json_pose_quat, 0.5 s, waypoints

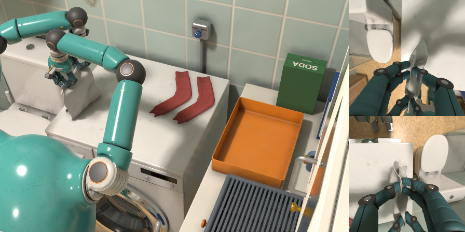R 435 147 1047, 10 20 -98, -1 98 20, 0, tips 0 -20 143, 12 -3 143, -12 -4 144. L 540 145 1053, -1 20 -98, -1 -98 -20, 0, tips 0 17 143, 12 -1 145, -12 3 145. Base. Camera -564 -744 2181, 63 28 -72, 37 -93 -3
{"right": {"position": [0.435, 0.147, 1.047], "rotation": [0.049, -0.001, 0.994, 0.099], "gripper": 0.000, "thumb": [0.000, -0.020, 0.143], "index": [0.012, -0.003, 0.143], "middle": [-0.012, -0.004, 0.144]}, "left": {"position": [0.540, 0.145, 1.053], "rotation": [0.101, -0.995, 0.005, 0.006], "gripper": 0.000, "thumb": [0.000, 0.017, 0.143], "index": [0.012, -0.001, 0.145], "middle": [-0.012, 0.003, 0.145]}, "base": [0.000, 0.000, 0.000]}

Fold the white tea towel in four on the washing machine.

{"right": {"position": [0.434, 0.074, 0.984], "rotation": [0.065, -0.009, 0.987, 0.148], "thumb": [0.000, 0.005, 0.131], "index": [0.012, -0.019, 0.133], "middle": [-0.012, -0.023, 0.132]}, "left": {"position": [0.538, 0.071, 0.989], "rotation": [0.151, -0.988, 0.002, -0.014], "thumb": [0.000, -0.007, 0.130], "index": [0.012, 0.019, 0.133], "middle": [-0.012, 0.024, 0.132]}}
